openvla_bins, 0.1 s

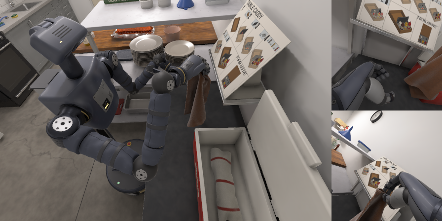R 135 -163 633, 53 10 84, 49 -85 -21, 2, tips 13 42 122, 21 59 126, 4 58 125, -13 51 121, -28 54 110. L 110 -167 953, 27 96 -11, -96 26 -9, 44, tips 15 -17 124, 21 -76 125, 4 -76 125, -12 -77 122, -28 -79 109. Base. Camera 848, -9 -62 -78

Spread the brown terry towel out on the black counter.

128 128 128 128 128 128 0 128 128 128 128 128 128 128 128 128 128 128 128 128 128 128 128 128 128 128 128 128 118 128 128 128 128 128 128 128 128 128 128 128 128 128 128 128 128 128 128
